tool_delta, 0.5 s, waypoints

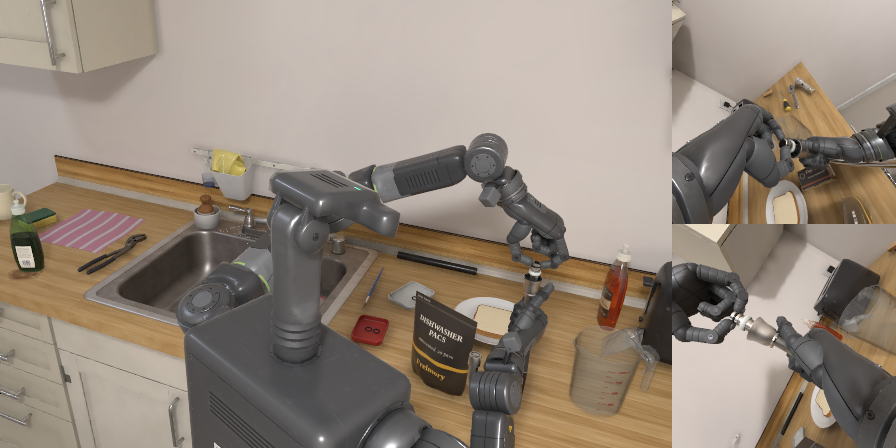R 351 623 970, -18 -26 95, 98 -6 17, 0, tips 64 97 78, 23 43 57, 5 43 52, -12 41 46, -28 38 49. L 370 537 922, 6 100 3, -95 5 32, 2, tips 18 -35 107, 18 -61 109, 7 -43 65, -9 -41 57, -21 -40 52. Base. Camera 865, 1 45 90, 100 -2 0

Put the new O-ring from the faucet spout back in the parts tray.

R501500500500499500500t501499501i500502499m500503501r500502499l500501499 L499500486500500500498t504473480i507529476m500498497r499498498l500498498 B500500500
